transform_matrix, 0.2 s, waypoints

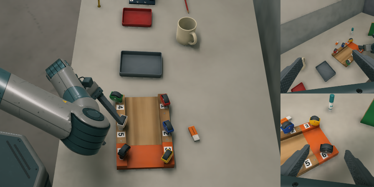R 435 -479 137, 27 -68 -68, -93 -36 -1, 90. L 604 -13 538, 30 -78 -54, -93 -37 1, 128. Camera 52 -1121 1392, 36 46 -81, 81 -58 3
right matrix: 0.237 -0.933 0.269 0.435 -0.639 -0.359 -0.680 -0.479 0.731 -0.011 -0.682 0.137; gripper: 0.090
left matrix: 0.207 -0.930 0.304 0.604 -0.501 -0.368 -0.783 -0.013 0.840 0.010 -0.542 0.538; gripper: 0.128

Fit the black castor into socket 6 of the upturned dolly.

right matrix: 0.233 -0.933 0.272 0.430 -0.636 -0.358 -0.684 -0.468 0.736 -0.014 -0.677 0.145
left matrix: 0.206 -0.930 0.305 0.604 -0.501 -0.368 -0.783 -0.013 0.841 0.009 -0.541 0.538
